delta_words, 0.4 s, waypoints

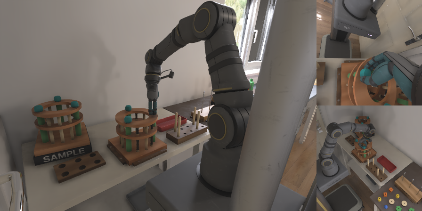R -11 270 678, 3 98 21, -13 22 -97, 20, tips 13 22 104, 20 54 105, 5 56 105. Base. Camera 442, 1 34 94, 100 -3 0

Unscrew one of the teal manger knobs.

R right 0 ccw 27 close 15t500514496i499493498m500495498 B500500500
